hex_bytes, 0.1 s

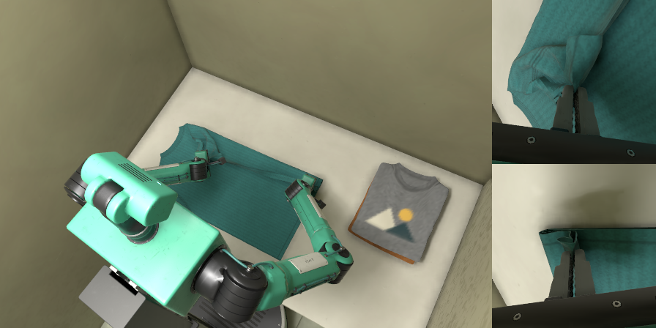R 31 1755 724, 24 87 43, -44 49 -75, 4. L -397 1736 868, -1 79 61, 3 61 -79, 4. Base. Camera 1792, -12 89 43, 99 13 0

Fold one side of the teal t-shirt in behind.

7FB81081B8168027FDFFF7FF8308358127F07FBF1A800800800
